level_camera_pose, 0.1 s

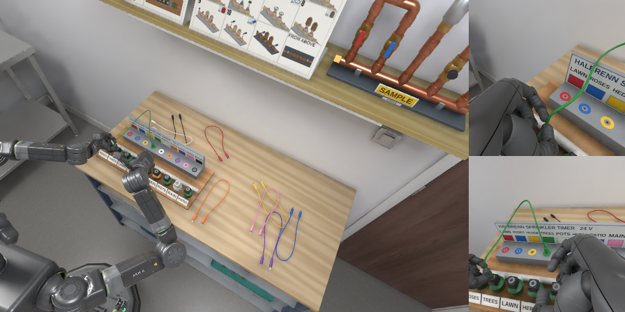R -315 989 619, -58 72 39, 56 1 83, 14, tips 18 26 107, 17 67 108, 6 43 74, -10 40 66, -22 39 60. L -438 1074 750, 59 75 28, 44 -1 -90, 0, tips 18 -38 105, 20 -56 107, 7 -43 74, -10 -40 65, -22 -39 59. Base. Camera 2035, 9 83 56, 99 -10 0
R421747405442572539556501583014t500500500i500500500m500500500r500500500l500500500 L390769437559575528544499410000t500500500i500500500m500500500r500500500l500500500 B500500500

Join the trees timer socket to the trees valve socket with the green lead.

Rt500499500 L390770437559576528544500410000t503478485i504520485m500500497r500500498l501499497
